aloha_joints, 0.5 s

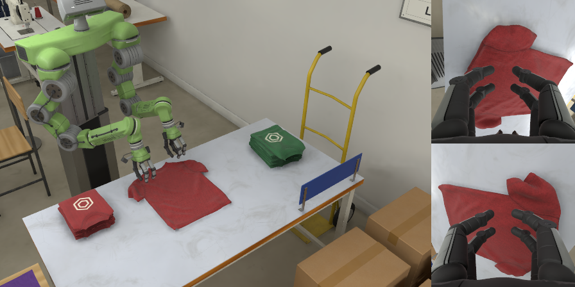R joints -28 -40 64 89 126 122 -7, 409 -78 99, 31 -6 -95, -94 16 -31, 29, tips 18 -23 146, 18 22 146, -18 22 146, -18 -23 146. L joints -10 -37 48 107 135 124 -37, 406 145 100, 31 -3 -95, 95 -6 31, 30, tips 19 23 147, 18 -23 147, -18 -23 146, -18 22 146. Torso joints 736. Base. Camera 1556 -1100 1322, -49 66 -57, 81 59 -1
[-0.180, -0.644, 0.831, 1.867, 2.362, 2.158, -0.649, 0.23, 0.019, 0.023, 0.147, 0.018, -0.023, 0.147, -0.018, -0.023, 0.146, -0.018, 0.022, 0.146, -0.494, -0.703, 1.111, 1.558, 2.208, 2.123, -0.118, 0.23, 0.018, -0.023, 0.146, 0.018, 0.022, 0.146, -0.018, 0.022, 0.146, -0.018, -0.023, 0.146, 0.736, 0.000, 0.000, 0.000]

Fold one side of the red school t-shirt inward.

[-0.174, -0.651, 0.830, 1.874, 2.367, 2.156, -0.652, 0.23, 0.019, 0.022, 0.146, 0.018, -0.023, 0.147, -0.018, -0.023, 0.147, -0.018, 0.023, 0.147, -0.503, -0.706, 1.113, 1.560, 2.201, 2.127, -0.113, 0.23, 0.018, -0.023, 0.146, 0.018, 0.023, 0.147, -0.018, 0.023, 0.146, -0.018, -0.023, 0.147, 0.736, 0.071, -0.086, 0.175]
